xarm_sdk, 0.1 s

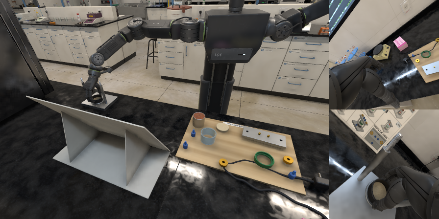R 274 -709 947, 0 0 -100, 96 -28 0, 54, tips 12 3 105, 19 69 105, 6 70 105, -9 36 47, -18 35 43. L 443 290 1239, 0 0 -100, -100 0 0, 81, tips 13 10 103, 18 -89 104, 3 -90 105, -11 -90 102, -24 -88 86. Base. Camera 993 -233 1424, -79 -11 -60, -11 99 -5
right.set_servo_cartesian([273.7, -709.3, 946.6, 179.9, 0.0, 74.0])
right.set_gripper_position(574)
right.move_thumb(12.0, 2.7, 104.7)
right.move_index(19.4, 69.4, 105.3)
right.move_middle(5.8, 69.9, 105.5)
right.move_ring(-8.7, 36.2, 47.2)
right.move_little(-18.3, 35.0, 43.1)
left.set_servo_cartesian([443.0, 290.4, 1238.7, 179.9, 0.0, -89.9])
left.set_gripper_position(850)
left.move_thumb(12.6, 10.3, 103.3)
left.move_index(17.7, -89.0, 104.3)
left.move_middle(3.4, -89.5, 105.3)
left.move_ring(-10.6, -90.1, 102.1)
left.move_little(-23.7, -87.9, 85.7)
base.move(0.0, 0.0, 0.0)

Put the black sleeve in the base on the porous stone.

right.set_servo_cartesian([273.6, -709.1, 946.8, 180.0, 0.0, 74.0])
right.set_gripper_position(418)
right.move_thumb(13.5, 17.2, 104.2)
right.move_index(18.7, 61.9, 104.4)
right.move_middle(5.9, 63.8, 104.4)
right.move_ring(-8.8, 36.5, 47.0)
right.move_little(-17.8, 34.2, 43.9)
left.set_servo_cartesian([443.1, 290.3, 1238.7, 179.9, 0.0, -89.9])
base.move(0.0, 0.1, 0.0)
